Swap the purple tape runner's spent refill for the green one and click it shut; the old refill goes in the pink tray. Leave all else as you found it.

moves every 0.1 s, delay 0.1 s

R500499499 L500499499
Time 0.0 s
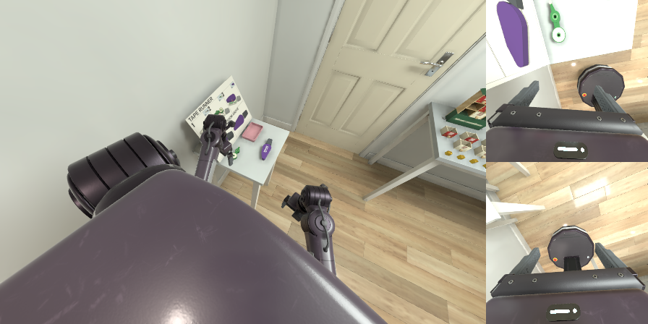C557 R552669293500600500572500431110e543623203 L473662361500600500572500431110e460623273 E544557

B501499502
B502497506
B504494511
B507490517
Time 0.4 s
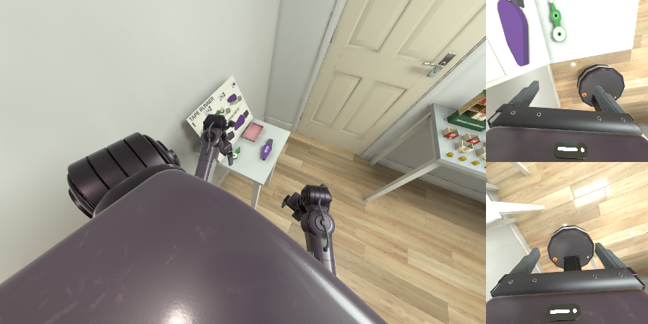C557 R552669293500600500572500431110e543623203 L473662361500600500572500431110e460623273 E544557

R501500498 B510487524
B512485529
B514482534
B516479540
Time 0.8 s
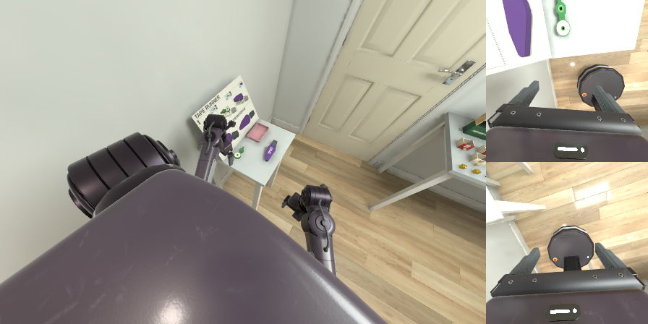C557 R552669293500600500572500431110e541623203 L473662361500600500572500431110e459623274 E544557

B518476545
B521474550
B523472555
B525470559
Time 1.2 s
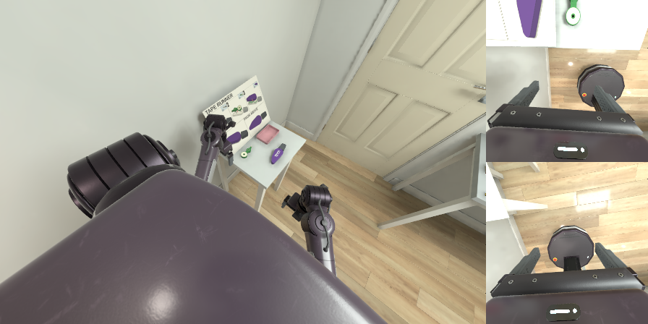C557 R552669293500600500572500431110e543623203 L473662361500600500572500431110e460623274 E544557

B526467563
B528465567
B530464570
B531462573
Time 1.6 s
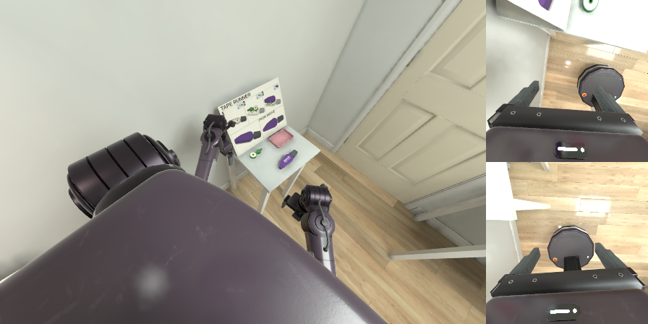C557 R552669293500600500572500431110e540623202 L473662361500600500572500431110e459623275 E544557

B532461576
B533460579
B535459581
B535458582
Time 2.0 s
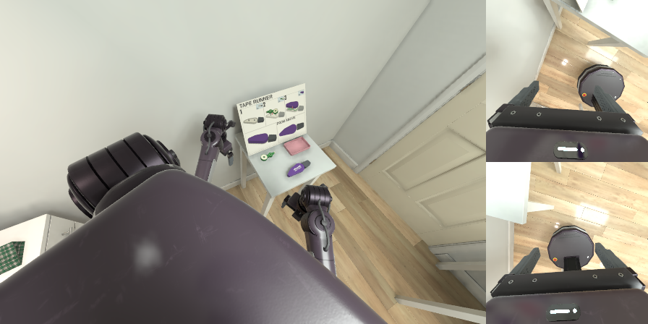C557 R552669293500600500572500431110e543623204 L473662362500600500572500431110e460623274 E544557

B536458583
B536457584
B536457585
B536457585
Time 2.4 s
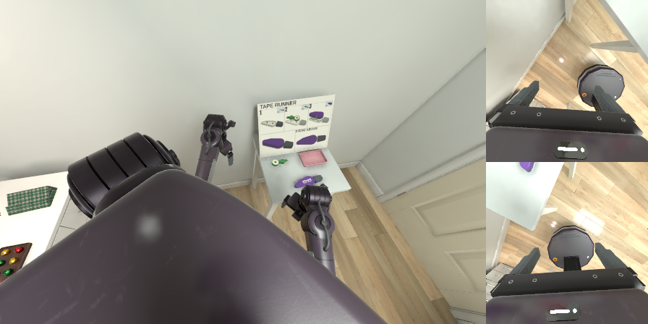C557 R552669293500600500572500431110e539623202 L473662362500600500572500431110e458623275 E544557

B536457585
B536458583
B536458582
B534459580
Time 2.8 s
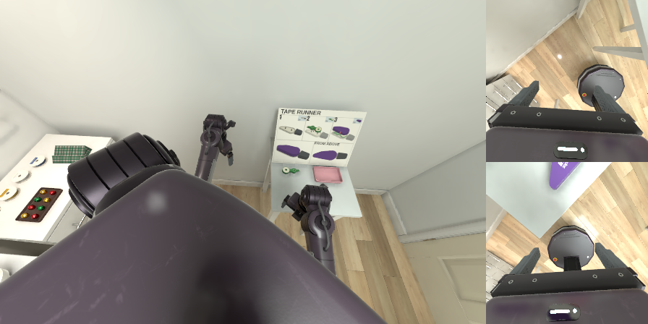C557 R552669293500600500572500431110e539623203 L473662362500600500572500431110e458623275 E544557

B533460579
B532462576
B531462574
B530464571
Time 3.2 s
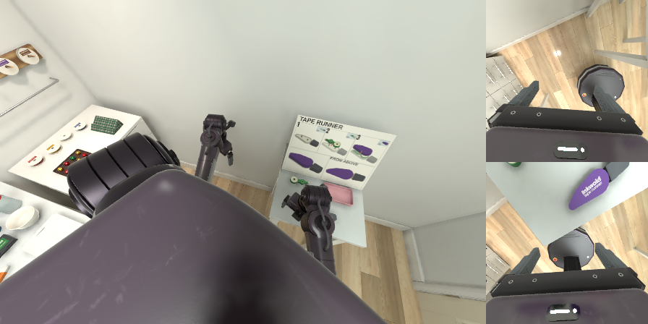C557 R552669293500600500572500431110e543623203 L473662361500600500572500431110e460623273 E544557

B528466566
B526467563
B524469559
B523472554
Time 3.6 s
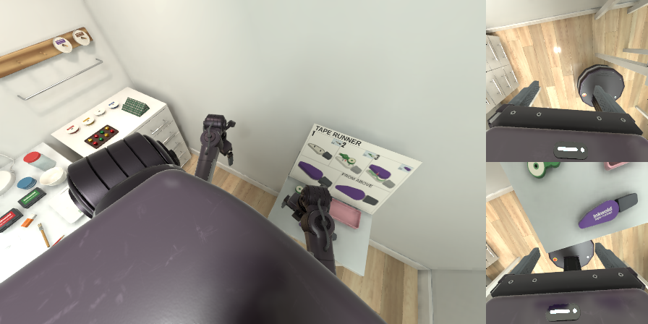C557 R551669293500600500572500431110e542623203 L473662361500600500572500431110e459623273 E544557

B521474549
B518477545
B516479540
B514482534
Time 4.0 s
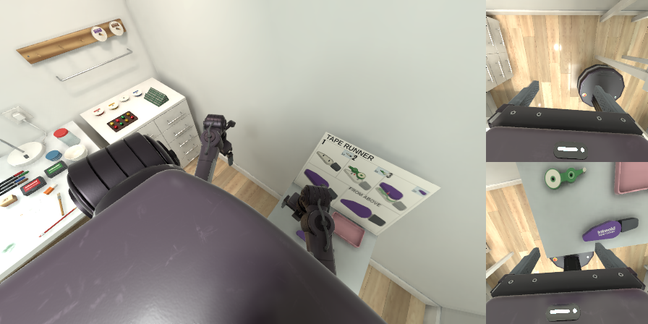C557 R551669293500600500572500431110e542623203 L473662361500600500572500431110e459623273 E544557

B512485529
B509488524
B507490517
B504493511
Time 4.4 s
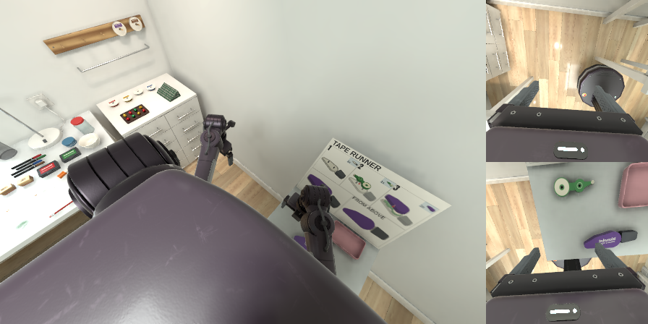C557 R551669293500600500572500431110e542623203 L473662361500600500572500431110e459623273 E544557

B502497506
hold
hold
hold
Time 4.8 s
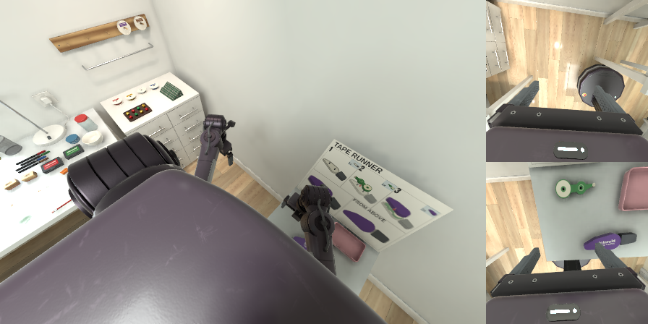C557 R552669293500600500572500431110e543623203 L473662361500600500572500431110e460623273 E544557

hold
hold
hold
hold
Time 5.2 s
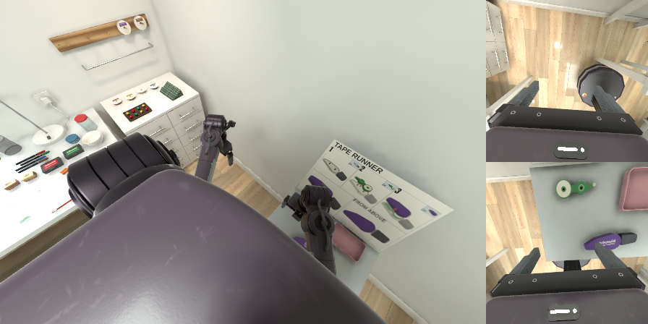C557 R552669293500600500572500431110e543623203 L473662361500600500572500431110e460623273 E544557

hold
E490500
E466500
E433500
E400500
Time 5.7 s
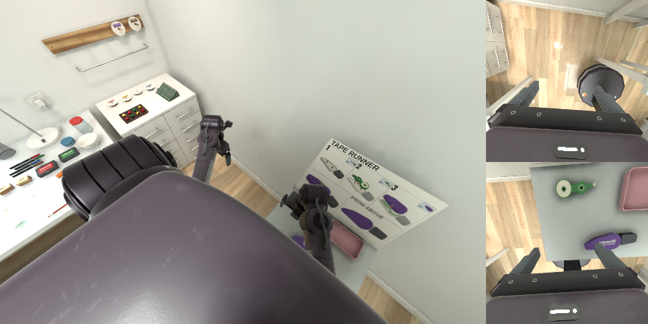C557 R547669297500600500577500437110e545623207 L463662359500600500577500437110e457623270 E539557

E378500
E371500
E381500
E405500
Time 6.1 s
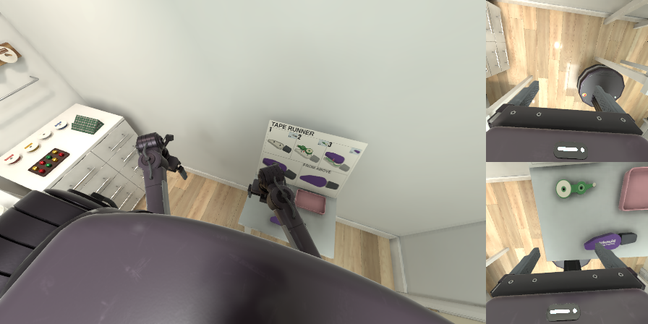C557 R515669312500600500597500476110e552623229 L413662332500600500597500476110e445623249 E514557

E440500
hold
hold
hold
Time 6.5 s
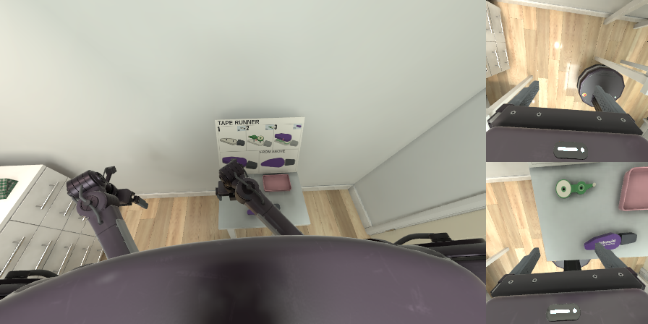C557 R488669313500600500600500509110e550623247 L385662298500600500600500509110e443623231 E495557

hold
hold
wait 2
R502500501501499500500
R504502505503498500500
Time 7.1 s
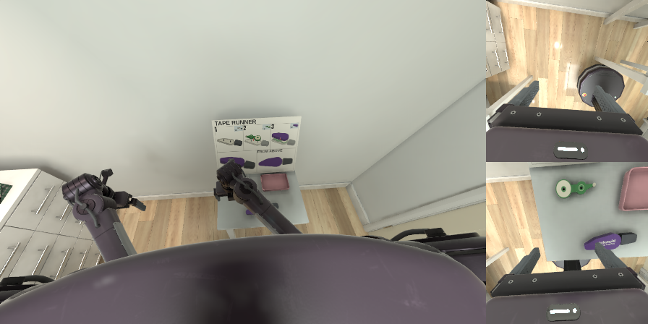C557 R488670313500600500599500510110e550623248 L384662298500600500600500510110e443623230 E494557

R508504510506495500500
R511505516509492500500
R514506521512489500500
R515507525515485500500
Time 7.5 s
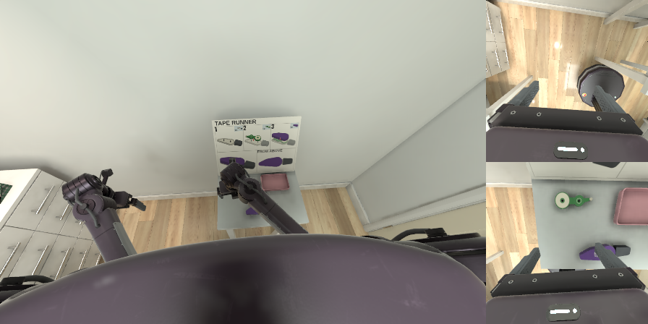C557 R491671319500599511598498519110e554623249 L384662298500600500600500510110e443623230 E494557

R516507526516482501500
R517506526517479501500e536494509
R518505523517476501500e541490511
R518504519515473501500e543486511
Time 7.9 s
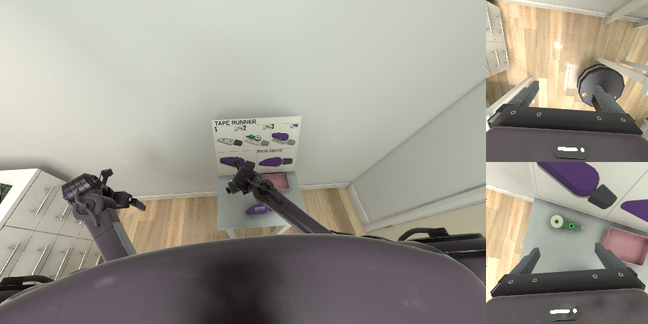C557 R499675332491593536586489549110e573620254 L384662297500600500600500510110e443623230 E494557

R518504511513471501500e543483510
R519503503511470501500e544480509
R521504494508469501500e543476508
R523504486505469502500e542472507
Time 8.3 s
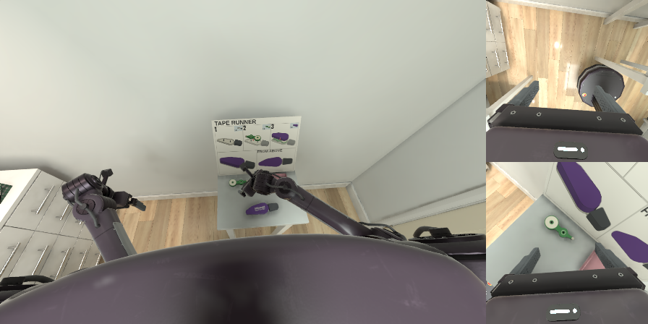C557 R507677334472586543556479580110e592611257 L384662297500600500600500510110e442623230 E494557

R527504479501470502500e539469506
R530503472498472501500e536468505
R533501468496474501500e533466504
R535499465494477502500e528467503
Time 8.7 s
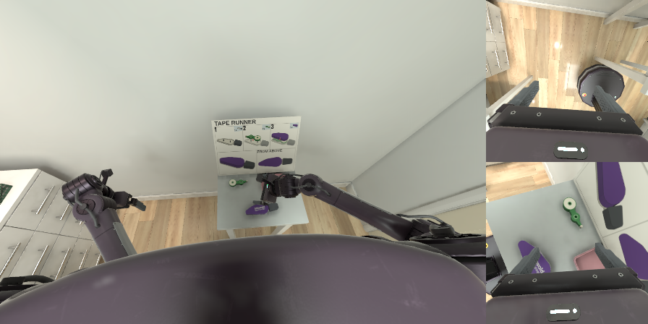C557 R519678322455586526518481596110e608597259 L384662297500600500600500510110e442623230 E494557

R535496465492481502500e524468502
R533494466491484501500e520471501
R531493470492487501500e515475500
R526493474493490501500e512479499
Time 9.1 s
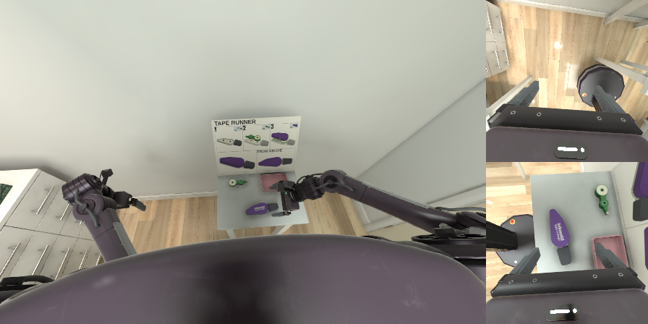C557 R532676310450586505495491600110e616586259 L384662297500600500600500510110e442623230 E494557

R520493479493493501500e509483500
R515494485495495501500
R509496491497497501500
R503498495
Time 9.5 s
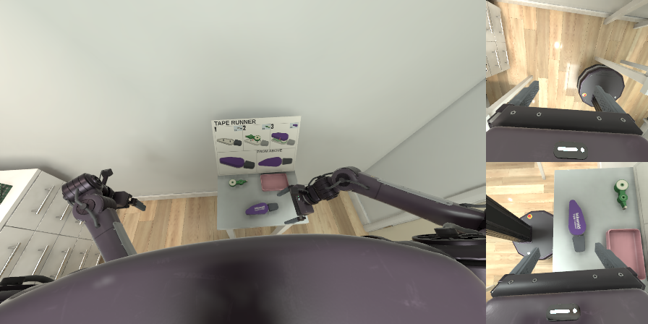C557 R541674301448585493485500599110e621577259 L384661298500600500600500510110e442623230 E494557

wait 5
R499499499
hold
hold
hold
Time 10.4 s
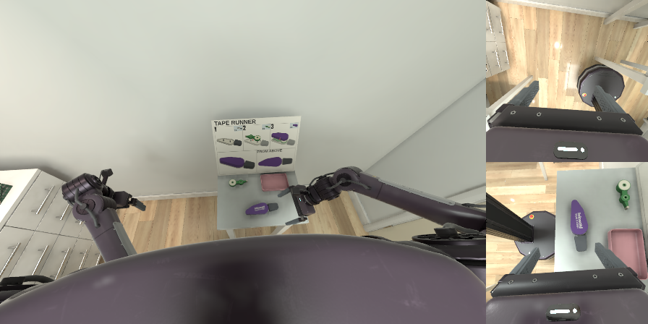C557 R541673301448585492485500599110e621577259 L384661298500600500600500510110e442623230 E494557

L510500499500503500460
L521501500500507500460
L535502500500511500460
L545503500500514500500
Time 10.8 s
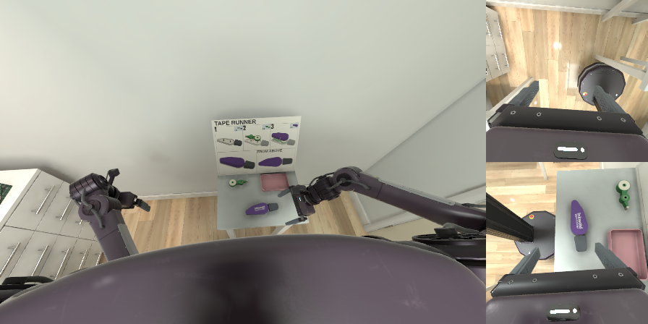C557 R541673301448585492485500599110e621577259 L393662298500600500600500500097e445623226 E494557

L550503499500516500470
L551503500500517499500
L551504501500516499500
L551504501500516499500
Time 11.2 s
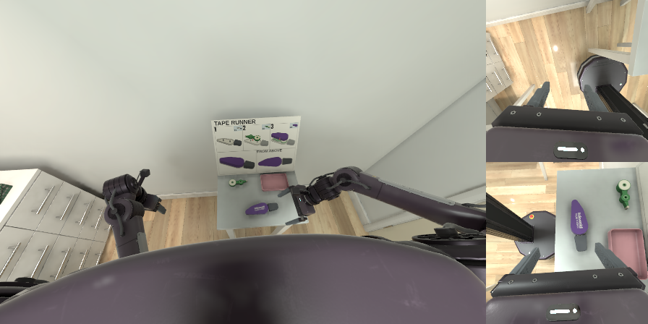C557 R541673301448585492485500599110e621577259 L415664298500600499597500476067e449621215 E494557

L550504500500517499500
L550503500501517499500
L551503500501516500500e484498491
L551503501500516500500e478500497
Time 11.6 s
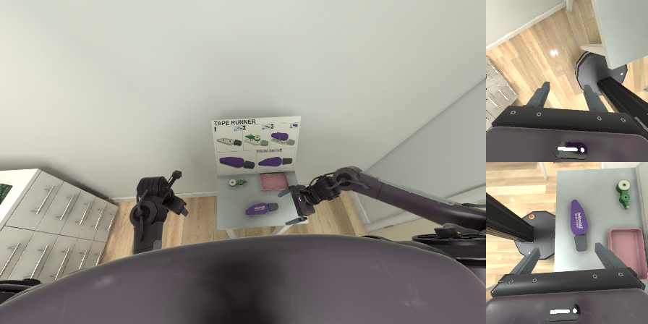C557 R541673301448585492485500599110e620577259 L438665299499600500588501452067e444620209 E494557

L550503501500516499500e476501505
L550503501500516499500e478503511
L550504501500516499500e483504517
L547503501500516499500e487504521
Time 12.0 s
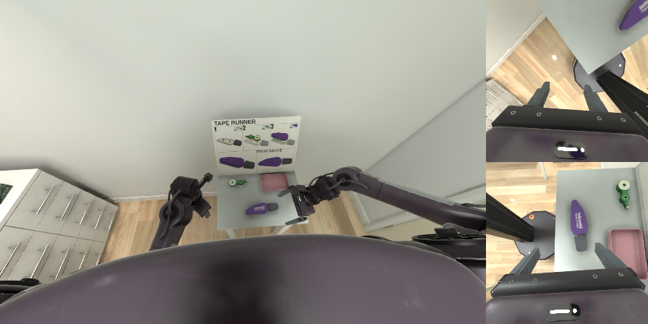C557 R541674301448585492485500599110e621577259 L461667299500600500573500432067e434621213 E494557

L537502500500513500500
L525502500500509500500
L512501500
hold
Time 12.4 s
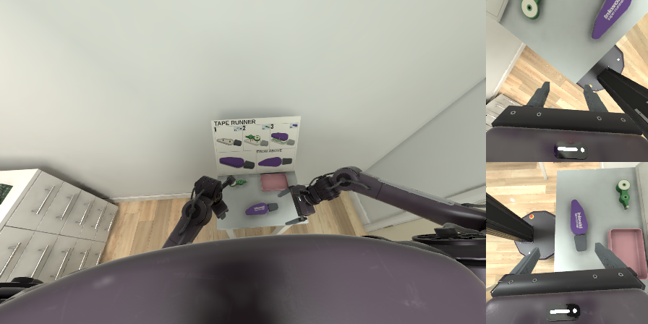C557 R541674301448585492485500599110e620577259 L472668299499600499563500422067e432622219 E494557

L500499499
hold
hold
L501499501501501499500
L507499507504502499500
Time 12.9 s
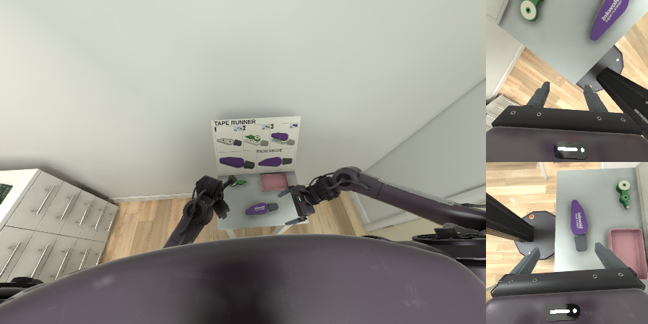C557 R541674301448585492485500599110e620577259 L473668299500600500563500422067e433622219 E494557

L517498515507502499500
L526496522509504499500e503503520
L537494527512506498500e506503524
L547491530514507495500
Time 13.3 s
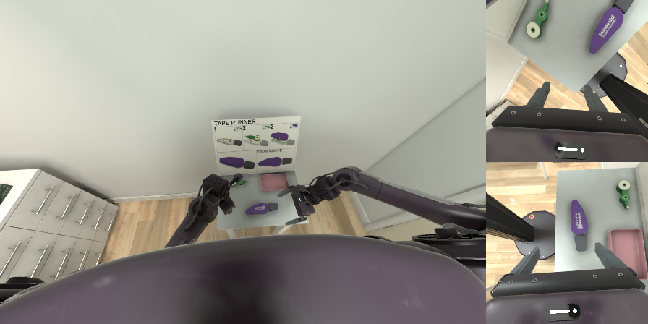C557 R541674301448585492485500599110e621577259 L480667306501600508560506420067e433623224 E494557

L556489529515509493500
L563488525515511492500e504499539
L568488517514513490500e506496542
L569491507511515489500e506493544
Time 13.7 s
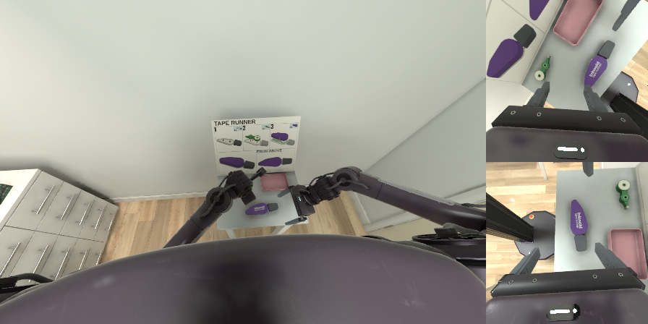C557 R541674301448585492485500599110e620577259 L504663318511595529550520416067e434623239 E494557

L565496496507516490500e506489546
L555503486502517492500e506485546
L540511478498517495500e506482545
L522519474494515499500e505479543
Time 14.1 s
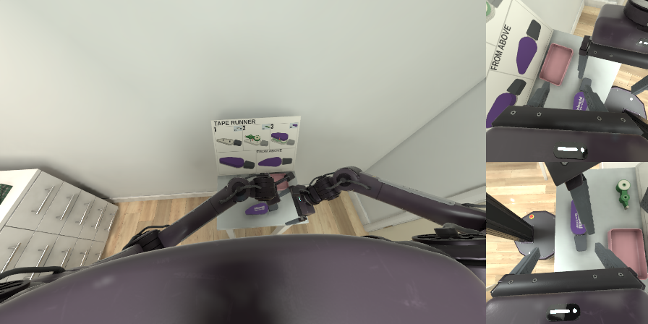C557 R541674301448585492485500599110e620577258 L534663317533589533530523407067e437616264 E494557

L503524475490513504500e505477540
L486526478488510508500e506475537
L471525484488506512500e505475534
L461522491489502515500e505475530
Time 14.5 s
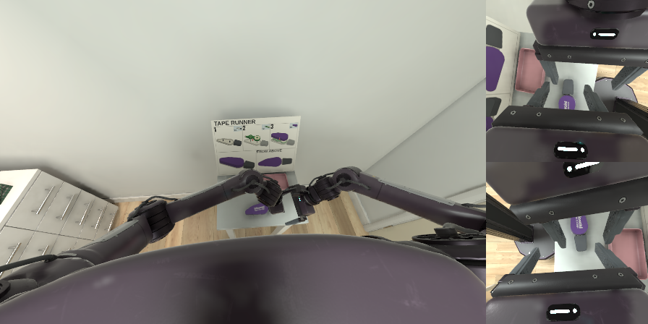C557 R541674301448585492485500599110e620577258 L534673307530594514512511401067e438606280 E494557

L457517496491499516500e505476525
L458511500493497515500e505479520
L463506502494497513500e504483516
L471503502496497510500e504487511
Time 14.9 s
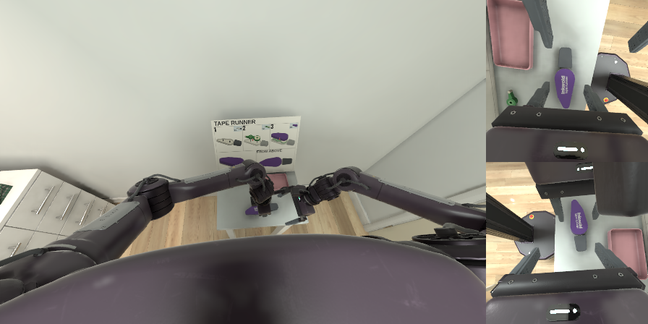C557 R541674301448585492485500599110e620577258 L516680306508600503513502401067e439597289 E494557

L482501502498498506500e503491507
L492500500499499503500
hold
hold
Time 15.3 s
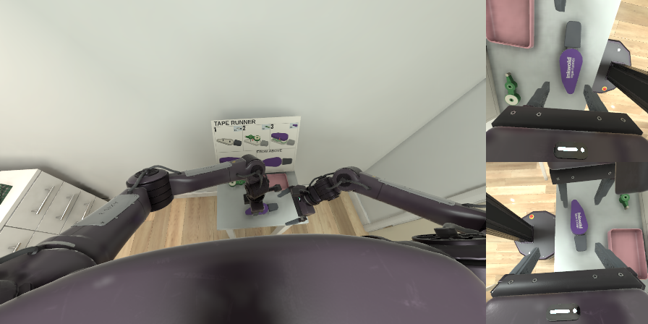C557 R541674301448585492485500599110e620577258 L510681307500600500515500401067e440595290 E494557

hold
hold
R499499499
L498499499
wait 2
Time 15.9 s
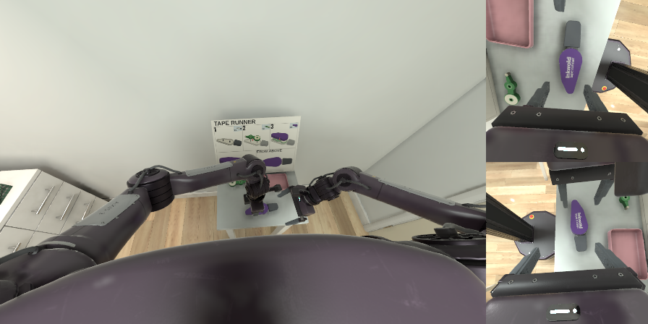C557 R541673301448585492485500599110e620577258 L510681307500600500515500401067e440595290 E494557

hold
R498505504500499500460 L508502499500499500500
R496513510500498500460 L518507500500498500500
R493523517500498500460 L523515500500498500500
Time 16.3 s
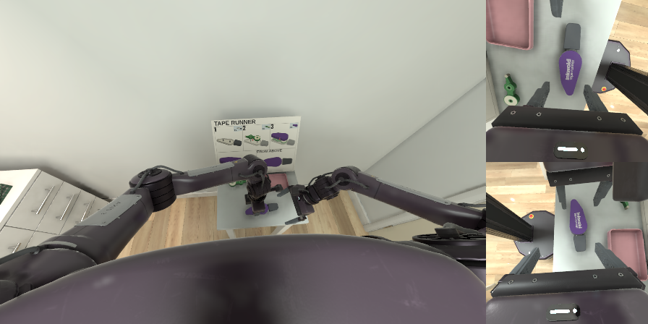C557 R540675302448585492484500599110e620578259 L512682307500600500516500401067e442595290 E494557

R491530522500498499460 L522521500500498500500
R488530517500498499461 L514522500
R487525508 L504518500501499499500
R488519501 L499514498
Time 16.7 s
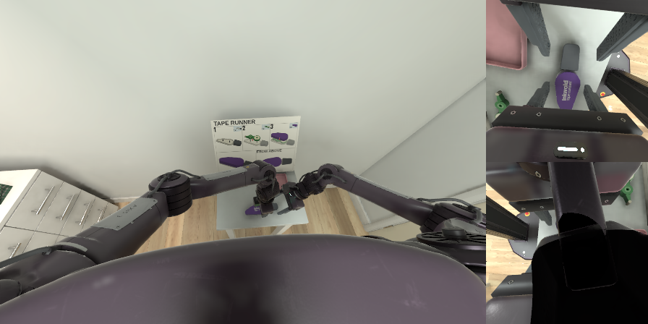C557 R535689310449585489481501598060e609592265 L520692307500600500519500402067e452597287 E494557

R491514498 L498510498
R494510497
R495507498
L499500499
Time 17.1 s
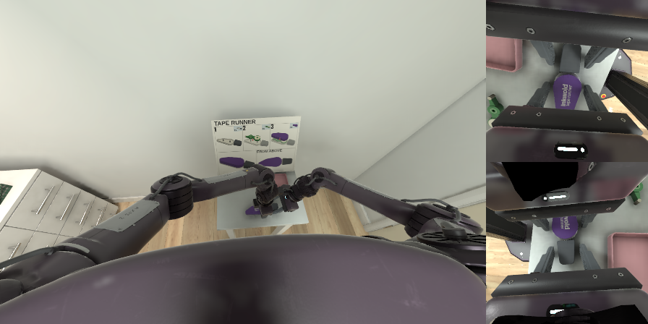C557 R533694310449585490481500598050e606595266 L520694307500600500519500402067e453598287 E494557

R499500499
R499499499 L498499499
R499499499500500500468 L499499499500500500470
R499499499
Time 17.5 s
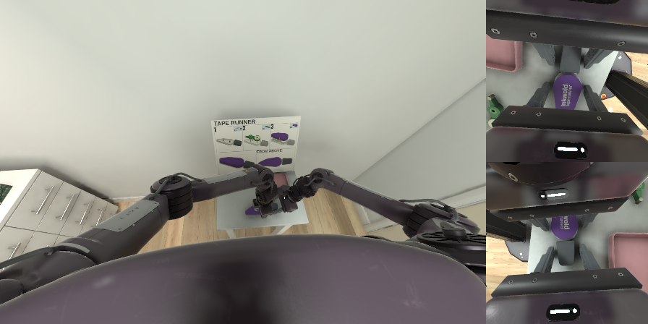C557 R533694310449585490481500598050e606595266 L520694307500600500519500402067e453598287 E494557

hold
L499499499
hold
hold
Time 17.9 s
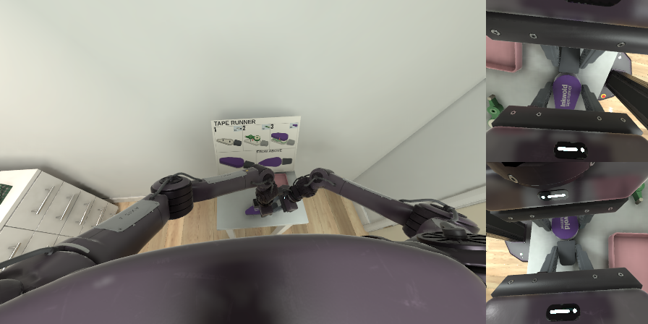C557 R532694310449585490481501598033e606595266 L520694307500600500519500402052e453598286 E494557

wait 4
R499502499
R499505499
R500507499
R500510499
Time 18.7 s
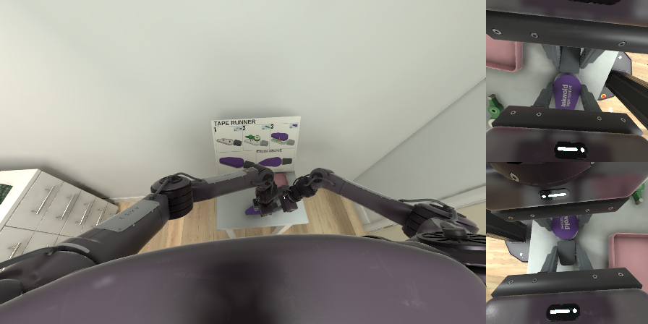C557 R532695310448585490481500598033e606596267 L520695308500600500519500402052e453598287 E494557

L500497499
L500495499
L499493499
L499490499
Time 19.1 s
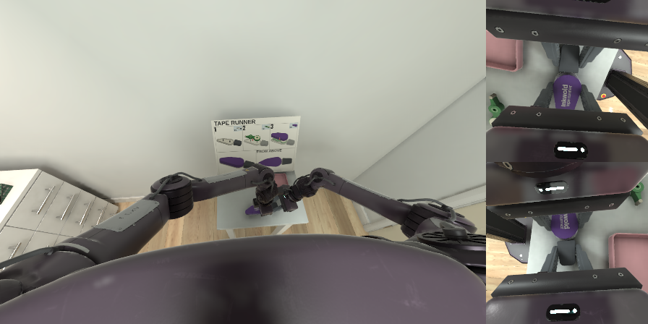C557 R532695311447584489481500598033e606596268 L520693308500600500519500402052e453597288 E494557

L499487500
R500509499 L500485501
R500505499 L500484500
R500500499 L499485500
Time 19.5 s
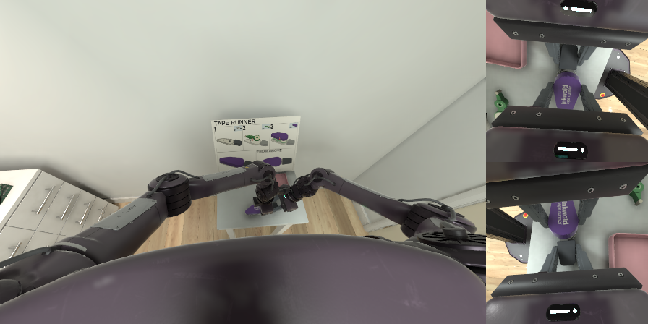C557 R532695311447584489481500598033e606596268 L520688308500600500519500402053e451596289 E494557

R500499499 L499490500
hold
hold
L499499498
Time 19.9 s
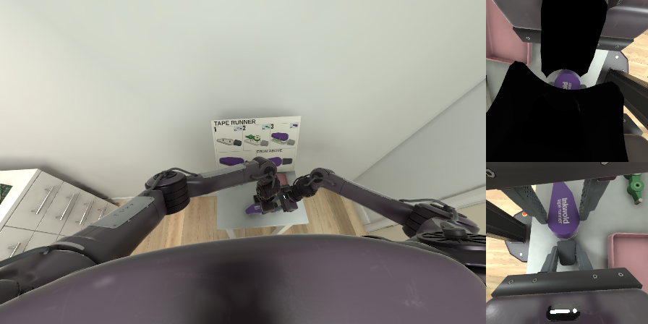C557 R532694310448585490481500598033e606595266 L520684307500600500519500402051e451596289 E494557

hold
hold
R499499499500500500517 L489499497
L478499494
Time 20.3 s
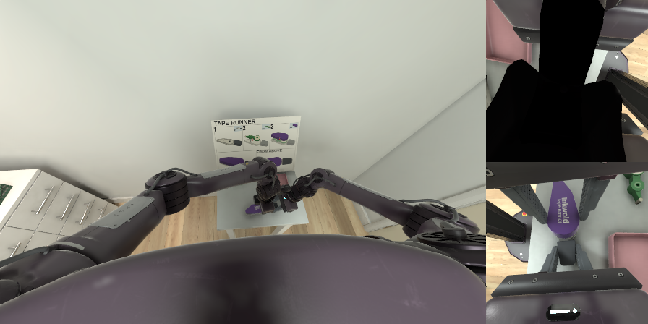C557 R532694310449585490481500598033e606595266 L519684307500600500519500402051e449596289 E494557

L465499490
L455498488
L450498487
R499498499 L449498487e452496493
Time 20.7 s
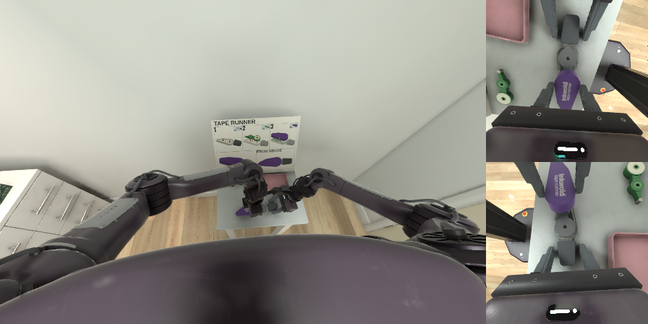C557 R532694310449585490481500598050e606595266 L503684304500600500519500402051e430598287 E494557

R500491499 L450499487
R500484499501500499500 L452499488
R496483498501500495500 L462499490
R490485497502500490500 L474498493
